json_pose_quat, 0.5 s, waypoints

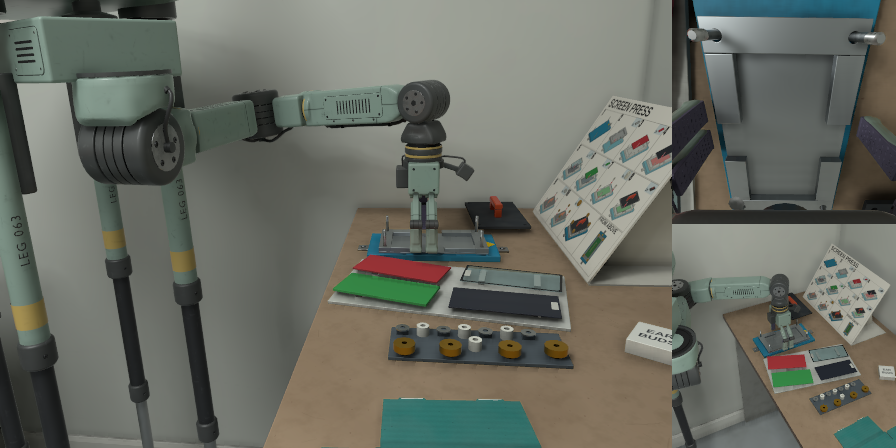R 478 392 19, 0 0 -100, -52 85 0, 120. Base. Camera 953 -424 339, -61 74 -29, 78 63 -4
{"arm": {"position": [0.478, 0.392, 0.019], "rotation": [0.001, -0.272, 0.962, 0.000], "gripper": 0.120}, "base": [0.000, 0.000, 0.000]}

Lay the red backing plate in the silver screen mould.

{"arm": {"position": [0.479, 0.386, 0.030], "rotation": [0.004, -0.260, 0.966, -0.001]}}
